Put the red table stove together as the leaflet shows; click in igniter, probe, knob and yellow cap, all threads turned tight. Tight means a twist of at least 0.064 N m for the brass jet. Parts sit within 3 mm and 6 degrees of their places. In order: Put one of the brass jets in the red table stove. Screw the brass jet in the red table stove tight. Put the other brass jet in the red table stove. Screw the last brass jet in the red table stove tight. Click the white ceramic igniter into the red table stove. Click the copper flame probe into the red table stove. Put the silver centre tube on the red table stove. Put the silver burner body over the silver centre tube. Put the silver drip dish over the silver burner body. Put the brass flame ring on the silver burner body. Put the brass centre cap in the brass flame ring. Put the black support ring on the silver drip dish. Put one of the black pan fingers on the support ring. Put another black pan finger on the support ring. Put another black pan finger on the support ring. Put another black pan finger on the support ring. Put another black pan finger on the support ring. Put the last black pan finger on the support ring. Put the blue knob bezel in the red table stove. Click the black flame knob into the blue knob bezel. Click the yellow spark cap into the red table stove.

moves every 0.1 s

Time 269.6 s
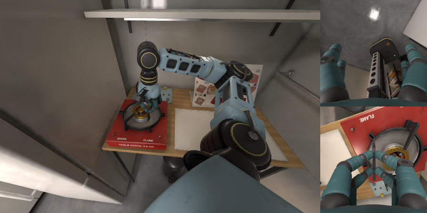C543 R492579340496600503405495529000t519493631i519509631m481509630r481493631e568544340 L404562166499600492477507597112t519566631i519434631m481434631r481566631e461533125 E453543

R511512521506449506500
R510511520505449507500
R510511520504449507500
R510511520503449508500
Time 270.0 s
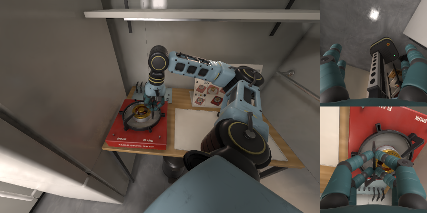C543 R494582346487599504402488482000t519493631i519509631m481509630r481493631e576546336 L404562166499600492477507597112t519566631i519434631m481434631r481566631e461532125 E453543

R510511519502449508500
R510511520501449509500
R510511520500448509500
R510512521499448508500
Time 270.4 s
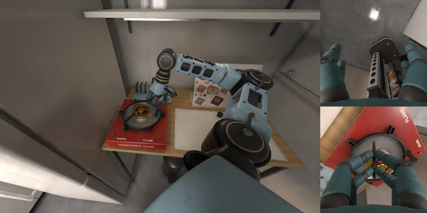C543 R497586353478597494432480429000t519493631i519509631m481509630r481493631e581547333 L404562166499600492477507597112t519566631i519434631m481434631r481566631e461533125 E453543

R511513522498449508500
R511514524497451507500
R511514523496456506500
R509511517497468504500
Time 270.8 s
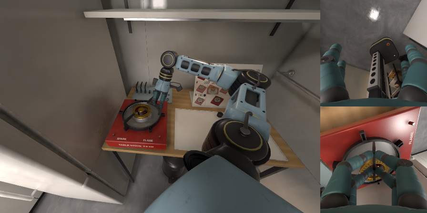C543 R500590359477595480473474407000t519493631i519509631m481509630r481493631e579548334 L404562166499600492477507597112t519566631i519434631m481434631r481566631e461533125 E453543

hold
hold
hold
R500499500501499500500
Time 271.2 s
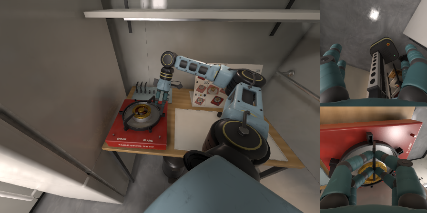C543 R502592362479594473494472404000t519493631i519509631m481509630r481493631e577548335 L404562166499600492477507597112t519566631i519434631m481434631r481566631e461533125 E453543

R500499500
hold
hold
hold
R500500500502500500500
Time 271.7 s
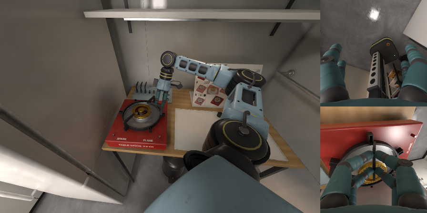C543 R502592362480594474494472404000t519493631i519509631m481509630r481493631e577548335 L404562166499600492477508597112t519566631i519434631m481434631r481566631e461532125 E453543

R500501501504500499500
R501502501
R502502502
R503503502
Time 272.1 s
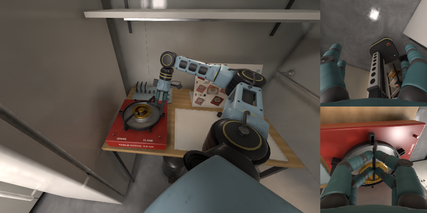C543 R502592363480595477494475403000t519493631i519509631m481509630r481492631e577548335 L404562166499600492477507597112t519566631i519434631m481434631r481566631e461533125 E453543

R504503502
R504504502
R504504502501500499500
R502504499504500498500r500523487
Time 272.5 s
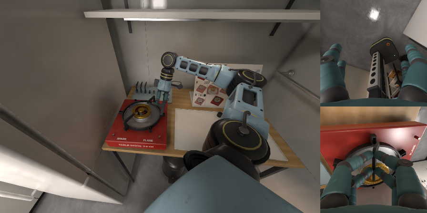C543 R503593364480595477494476403000t519492631i519508630m481508630r481492631e578548335 L404562166499600492477507597112t519566631i519434631m481434631r481566631e461533125 E453543

R500504495508500495500
R497504491512500493500i500477487m500479488r500523486
R494504489516500491500
R492505487518500490500
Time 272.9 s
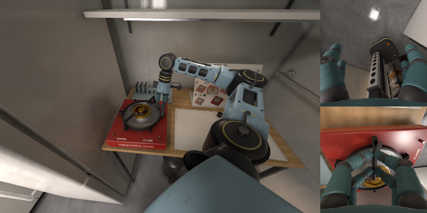C543 R503594362487598487493486401000t519492631i519508630m481508629r481491631e578548335 L404562166499600492477508597112t519566631i519434631m481434631r481566631e461533125 E453543

R491503488518500490500
R493502490513500493500
R496500494508500496500
hold
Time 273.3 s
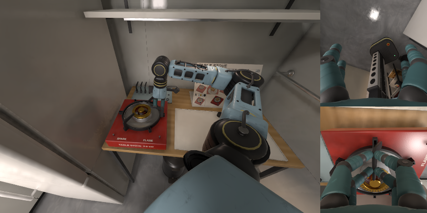C543 R501595360495600502492502400000t519492631i519508630m481508629r481491631e576548336 L404562166499600492477508597112t519566631i519434631m481434631r481566631e461532125 E453543

R500500499
Ri500478488m500480489r500524485
hold
hold
R500504500
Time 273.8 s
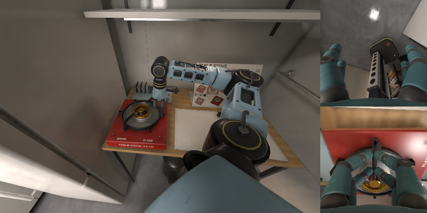C543 R501595359496600504493504400000t519492631i519508630m481508629r481492631e576548336 L404562166499600492477508597112t519566631i519434631m481434631r481566631e461532125 E453543

R500509500
R502509500
hold
R502502500
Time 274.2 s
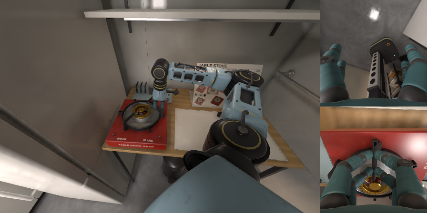C543 R501598359496600504492504400000t519492631i519508630m481508629r481491631e576549336 L404562166499600492477508597112t519566631i519434631m481434631r481566631e461532125 E453543

hold
hold
R501502500
hold
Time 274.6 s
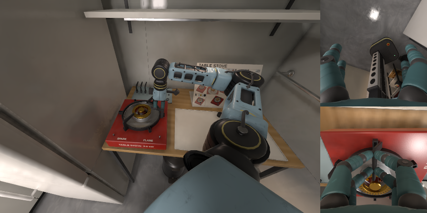C543 R501598360496600504492504400000t519492631i519508630m481508629r481491631e576549336 L404562166499600492477507597112t519566631i519434631m481434631r481566631e461533125 E453543

hold
Rt500512494i500483492m500485493r500519489
Rt500504498i500494498m500495498r500507497
Rt500499500i500501500m500501500r500499500
Rt500497500i500503500m500503500r500497500
Rt500496500i500505500m500505500r500496500
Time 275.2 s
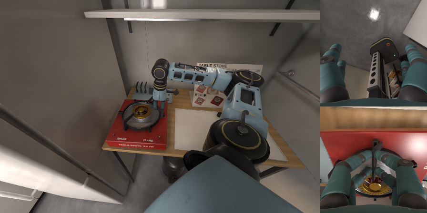C543 R501598360496600504492504400003t519490632i519509630m481508629r481489632e576549336 L404562166499600492477507597112t519566631i519434631m481434631r481566631e461533125 E453543

Rt500494499i500507500m500508501r500495499
Ri500507500m500507501
Rt500498500i500503501m500503502r500498500
Rm500501501
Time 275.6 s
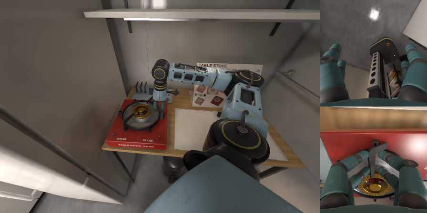C543 R501598359496600504493504400016t519484631i519516630m481516630r481484631e576549336 L404562166499600492477508597112t519566631i519434631m481434631r481566631e461532125 E453543

hold
hold
hold
R502498501493509501500
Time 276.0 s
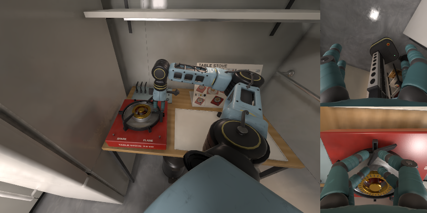C543 R501598359496600504493504400015t519484631i519516631m481516631r481484631e576549336 L404562166499600492477508597112t519566631i519434631m481434631r481566631e461532125 E453543

R503496504487519502500
R504495506482527504500
R504496507480530505500
R505498507479531507500
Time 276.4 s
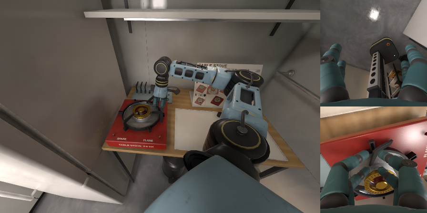C543 R502597361492599489470488405015t519484631i519516631m481516631r481484631e576549336 L404562166499600492477507597112t519566631i519434631m481434631r481566631e461533125 E453543

R505500506480531509500
R505502506481531511500
R505503505482531513500
R506505505483532514500
